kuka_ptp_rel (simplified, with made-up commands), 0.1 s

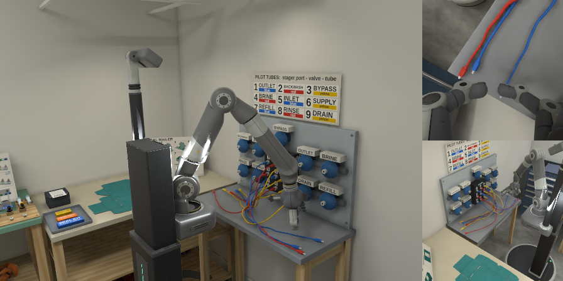R joints 30 20 -4 124 -6 32 -80, 460 -261 91, 13 -9 -99, 79 61 5, 15, tips 0 -20 157, 30 124 156, 0 18 160, -30 125 157. Torso joints 722. Base. Camera -611 -1155 810, 56 80 -23, 81 -58 -4

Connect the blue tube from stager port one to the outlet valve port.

PTP_REL {A1 -0.29, A2 0.92, A3 -0.63, A4 -0.40, A5 0.04, A6 0.57, A7 1.32}
GRIP(14.8)
